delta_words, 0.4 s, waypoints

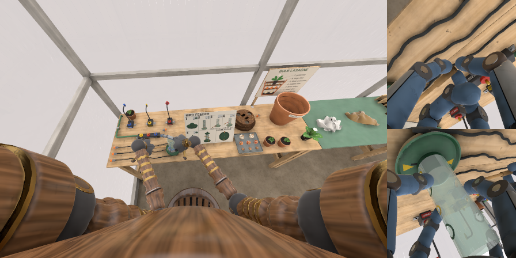R -167 955 440, -61 74 29, -67 -67 32, 143, tips 0 -50 179, 37 4 184, 0 113 177, -34 4 183. L -367 973 406, -14 94 32, -97 -7 -21, 0, tips 0 22 179, 12 0 181, 0 26 114, -14 0 182. Base. Camera 1062, 0 85 52, 100 0 0

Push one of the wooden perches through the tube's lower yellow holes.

R down 32 tipaway 0 close 1t500500500i484496495m500499500r515496494 L right 14 down 38 away 4 tipaway 0t500500500i486501493m500500499r515500492 B500500501
